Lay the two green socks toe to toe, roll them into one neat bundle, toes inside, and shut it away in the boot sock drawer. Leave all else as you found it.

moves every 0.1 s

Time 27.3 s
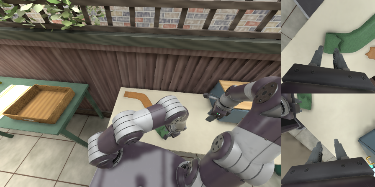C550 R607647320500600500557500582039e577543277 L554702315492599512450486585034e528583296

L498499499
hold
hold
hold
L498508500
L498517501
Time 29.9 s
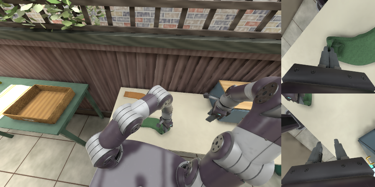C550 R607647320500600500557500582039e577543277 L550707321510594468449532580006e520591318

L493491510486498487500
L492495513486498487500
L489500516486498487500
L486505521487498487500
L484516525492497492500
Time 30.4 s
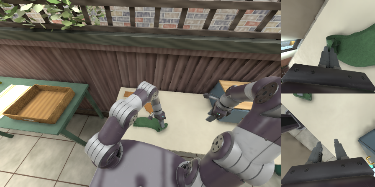C550 R607647320500600500557500582039e577543277 L545705329533577446458563565006e507601332

L485523524497497497520
L490515515
L494501507502499501500
Re501501501 L493485508506500504500e500477501
L491475512510500506523
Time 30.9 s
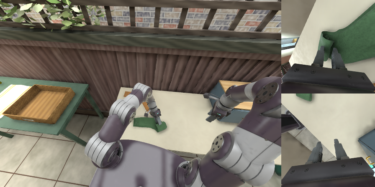C550 R607647319500600500557500582039e577543276 L540709338535577447457563564026e502605337

L492477510512501509500
L496484504514502512500
L502490496514503513500
L507494488514504514500
L510497483514504514500
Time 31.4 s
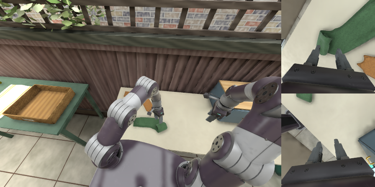C550 R607647319500600500557500582039e577543277 L539702339518592465450539577049e509588328

L511497481513504513500
L509498482514503512500
L507499485515502510500
L505500488517502506500
L504499490518501503500
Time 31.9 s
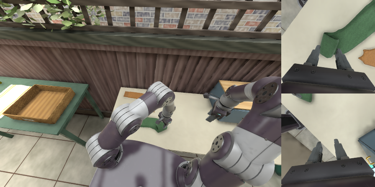C550 R607647320500600500557500582039e577543277 L544701331494600495450501586049e521583312

L503499490516501502500
L503499492513501501500
L501499496508500500500
hold
L499499500
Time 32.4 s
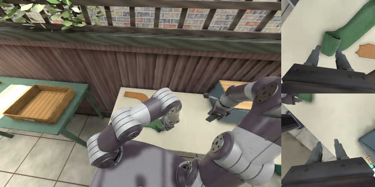C550 R607647320500600500557500582039e577543277 L546701328492599515451483585049e525582304

hold
hold
hold
L498507500500501500500
L498517500500502500500
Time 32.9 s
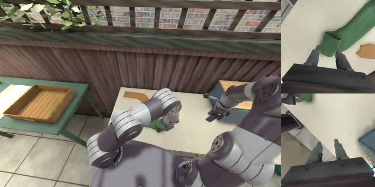C550 R607647320500600500557500582039e577543277 L546704328492599515452483586049e525583304

L497526501500503500500
L497530501501504500500
L497528500501504500500
L497520500500503500494
L496511503
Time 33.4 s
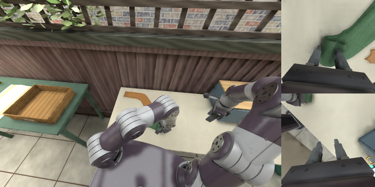C550 R607647320500600500557500582039e577543277 L545717329492598516457482589043e528595306

L496504505499500499490
L495504506499500499490
L495504506499500499490
L496504504499500500490
L497505501499500500490
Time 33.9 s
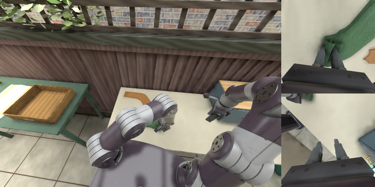C550 R607647320500600500557500582039e577543278 L544717332493599515457483589016e527596309

L497505500499500500490
L498505499499500500492
L498505499499500500493
L498505499499500500495
L498505499499500500495
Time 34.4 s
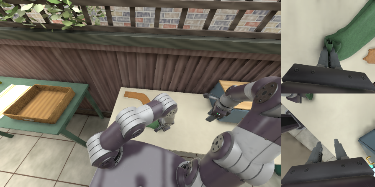C550 R607647320500600500557500582039e577543278 L544717332493599515457483589010e527596309

L498504499498500500495
L498502499495499499495
L497498501491499499495
L496493502487498499500
L495489502483497499500
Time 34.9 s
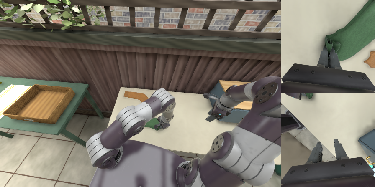C550 R607647320500600500557500582039e577543277 L543715332493600500454497589009e525594314

L495487502482496497500
L496486503482495494500
L495487503484493491500
L494489504486492489500
L493490505488492488500
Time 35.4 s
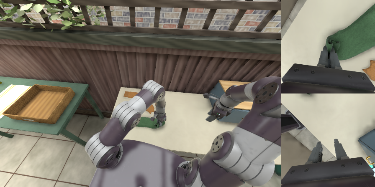C550 R607647320500600500557500582039e577543277 L541709334508596472447527580009e515592326

L492491506488491488500
L491495506489489489500
L491498506491487489500
L490500506493486490500
L489501507494485490500
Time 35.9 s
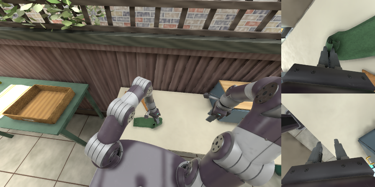C550 R607647320500600500557500582039e577543277 L536707337535585461440552561009e502594335

L488502507494484491500
L488504508495484493500
L488506508497483496500
L488509508499482499500
L490508506500484500500
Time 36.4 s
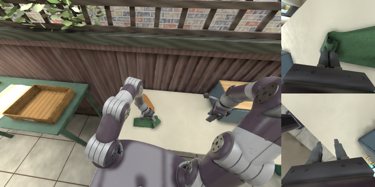C550 R607647319500600500557500582039e577543277 L530710342556578472430563534009e491599340

L493506504501489500520
L495502503501494500500
L496497501500498501500
L492486503502500504500
L487477504504501508533
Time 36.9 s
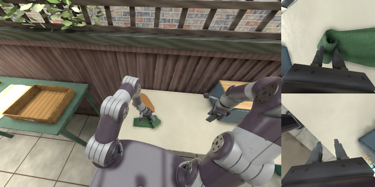C550 R607647319500600500557500582039e577543276 L526708345555581478425559530043e489596339

L487477504505503512500
L491482502505506515500
L498489500505509515500
L505494498505512514500
L509497496505513514500
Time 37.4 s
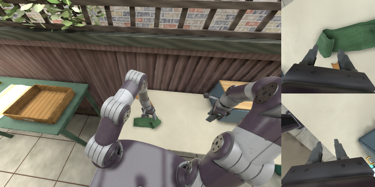C550 R607647320500600500557500582039e577543277 L525701345529594480419535547062e495583334

L511497495504513514500
L512498495504513513500
L512499495505513513500
L510499495507511512500
L508499496510508511500
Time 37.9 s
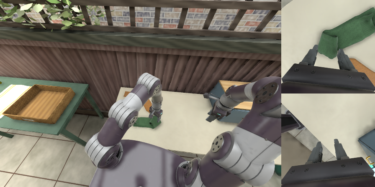C550 R607647320500600500557500582039e577543277 L531701343500599487426509567062e509582326

L506499496513504510500
L506499496515502508500
L504499498510501503500
hold
hold
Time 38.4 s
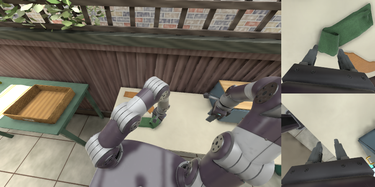C550 R607647320500600500557500582039e577543277 L533701343491600504429491569062e517581319

hold
hold
hold
L496505492504504502500
L494513487507509502500
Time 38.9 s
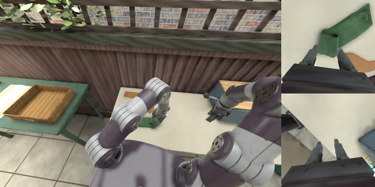C550 R607647320500600500557500582039e577543277 L533703340489599508432487572062e518581318

L496522489506510501500
L497528494504507501500
L498529498502504501500
L498525500501501500495
L497515502
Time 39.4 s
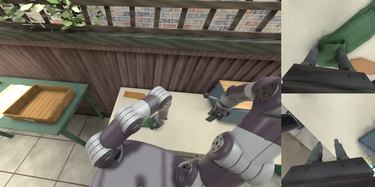C550 R607647320500600500557500582039e577543277 L532717339489598514439482577057e522593316

L495505503500500499484
L494503504499500499500
L494505504498500499490
L494506505498500499490
L494507504498500499490
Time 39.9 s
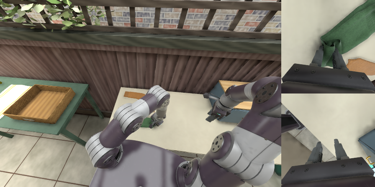C550 R607647320500600500557500582039e577543278 L530717342490599514439483577025e521594320

L495506503499500500490
L497507500499500500490
L497507500499500500490
L498507499498500500491
L498507498498500500492
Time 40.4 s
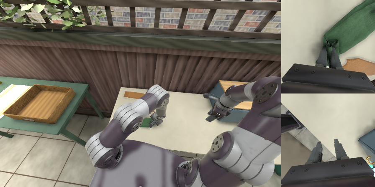C550 R607647320500600500557500582039e577543278 L530716343489598514438483577014e520594320

L497507499498500499493
L495502500492499498493
L493496501486498497494
L491493501483497496494
L490489500482497494495
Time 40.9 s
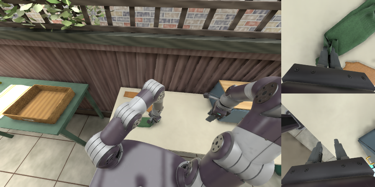C550 R607647320500600500557500582039e577543277 L526714342494600494435501576010e515591326

L491487499484495491500
L491487500487493488500
L490488501489492486500
L489490502490491486500
L487493501491490486500
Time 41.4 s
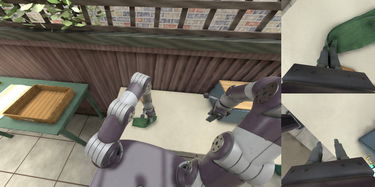C550 R607647320500600500557500582039e577543277 L522708343520594473430533563010e501589336

L487495501493488486500
L487498501494487488500
L486500501495485489500
L486501501496484489500
L486502501497484490500
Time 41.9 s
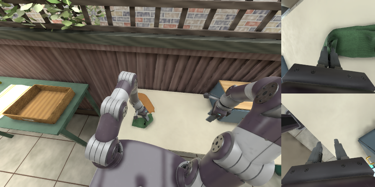C550 R607647320500600500557500582039e577543277 L515708344548584474426555539010e485591343

Re500501502 L485504501498483494500e477508510
L484505502499482497500
L484506501499483499500
L485506500500485500521
L490502499500490501500
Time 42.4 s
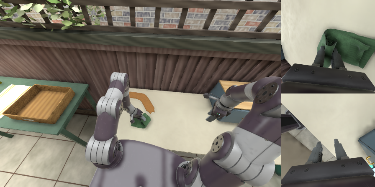C550 R607647320500600500557500582039e577543277 L507711345558581488421559516024e473595346

L495497500
L494488501501500504500
L489480501501500508539
L488477501501499512500
L491480501501498516500
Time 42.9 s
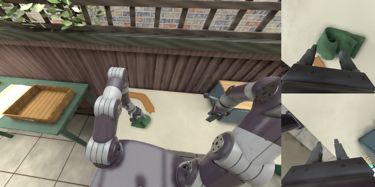C550 R607647320500600500557500582039e577543277 L502703346546589492412546513070e474584342

L500488500499497518500
L510495499497495518500
L515499498496494517500
L517500497496494516500
L515500498499495515500
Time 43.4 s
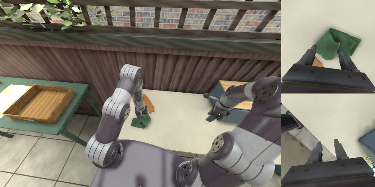C550 R607647320500600500557500582039e577543277 L507701345519598489402519503070e491577336

L512499498501497516500
L510499497504498516500
L508500497507499517500
L507499499507500515500
L504499500506501511500
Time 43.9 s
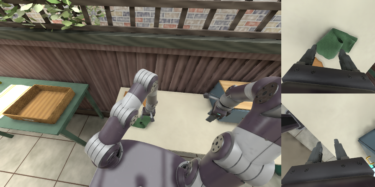C550 R607647320500600500557500582039e577543277 L513701345486599498401486501070e506578328

L501499500504500507500
hold
hold
hold
hold
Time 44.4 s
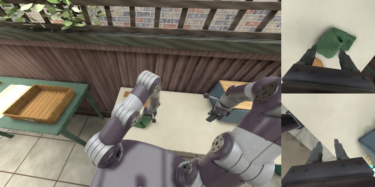C550 R607647320500600500557500582039e577543277 L513701345482598500402482500070e510578326

L498507498500508500490
L498515497500516500500
L498519496500519499500
L498519496500519499500
L498518497500519500500
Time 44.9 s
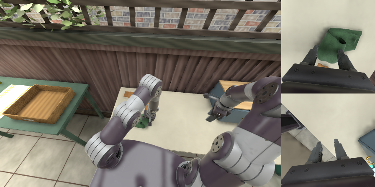C550 R607647320500600500557500582039e577543277 L513710344483598505406482530060e512584327

L497518497500519500500
L498518497500518499500
L498516497500517499496
L496510499500511499493
L495504502500504499482
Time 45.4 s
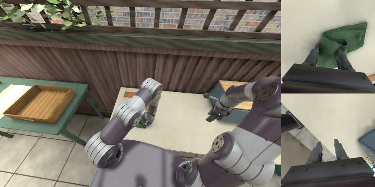C550 R607647320500600500557500582039e577543277 L511717343485598510418482554043e514591329

L495505503
L495506503499500498490
L494506503499499498490
L495508503498499498490
L495508502498500499490
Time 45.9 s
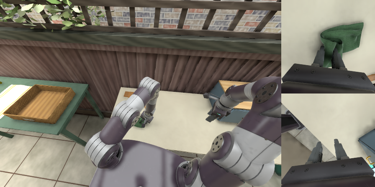C550 R607647320500600500557500582039e577543278 L509716345486599509417483554026e511591331

L497508501499500499490
L498508501499500499490
L499508499499500499490
L499509499499500499490
L499508499498500499491
